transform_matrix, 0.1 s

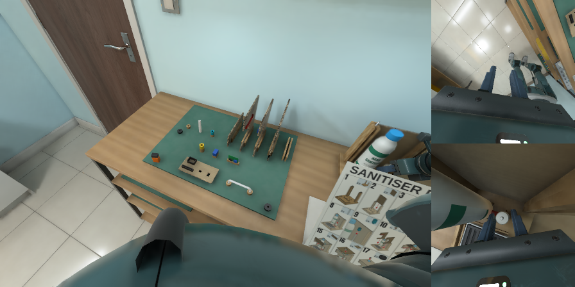R 350 -696 72, 46 -5 -88, -11 -99 0, 33. L 308 350 416, 0 0 -100, 0 -100 0, 31. Base. Head -12 48. Camera 106 -16 635, 65 -14 -74, -21 -98 0
right matrix: 0.879 -0.106 0.465 0.350 -0.092 -0.994 -0.052 -0.696 0.468 0.003 -0.884 0.072; gripper: 0.033
left matrix: 1.000 0.001 0.001 0.308 0.001 -1.000 0.005 0.350 0.001 -0.005 -1.000 0.416; gripper: 0.031
base: 0.000 0.000 0.000
head: -0.209 0.839

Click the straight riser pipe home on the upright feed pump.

right matrix: 0.879 -0.106 0.464 0.350 -0.093 -0.994 -0.053 -0.696 0.467 0.003 -0.884 0.080
left matrix: 1.000 0.001 0.001 0.308 0.001 -1.000 0.005 0.350 0.001 -0.005 -1.000 0.415
